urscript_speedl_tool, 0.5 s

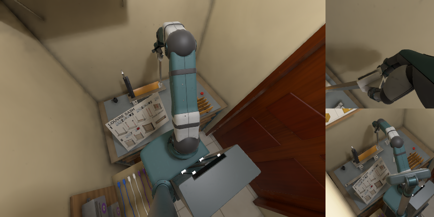R -17 520 802, 23 96 14, -48 -1 88, 27, tips 15 25 124, 24 68 125, 6 68 125. Base. Camera 1695, 0 86 51, 100 0 0

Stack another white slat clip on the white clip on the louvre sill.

speedl(in_tool([0.036, 0.000, 0.074, -0.01, -0.02, -0.05]), a=5)
rq_move(222)
set_thumb([0.000, 0.000, 0.000])
set_index([0.000, 0.000, 0.000])
set_middle([0.000, 0.000, 0.000])
set_base([0.000, 0.000, 0.000])
